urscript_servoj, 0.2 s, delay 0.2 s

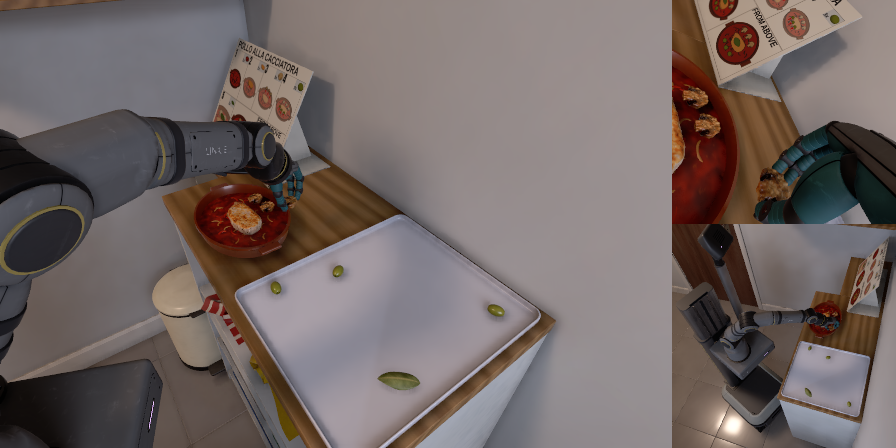R joints -13 32 42 90 -26 25 4, 422 422 104, 5 7 -100, 52 85 9, 26, tips 13 19 105, 18 59 105, 4 58 105. Torso joints 504. Base. Camera 395 -193 524, 15 77 -62, 98 -20 -1
servoj([-0.2350, 0.5521, 0.7333, 1.5720, -0.4505, 0.4356, 0.0735])
rq_move(172)
set_thumb([0.013, 0.019, 0.105])
set_index([0.018, 0.059, 0.105])
set_middle([0.004, 0.058, 0.105])
set_torso([0.504])
set_base([0.000, 0.000, 0.0000])

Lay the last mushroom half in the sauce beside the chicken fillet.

servoj([-0.2002, 0.6148, 0.8657, 1.5432, -0.4163, 0.4805, -0.0960])
rq_move(180)
set_thumb([0.013, 0.021, 0.104])
set_index([0.018, 0.057, 0.105])
set_middle([0.004, 0.057, 0.105])
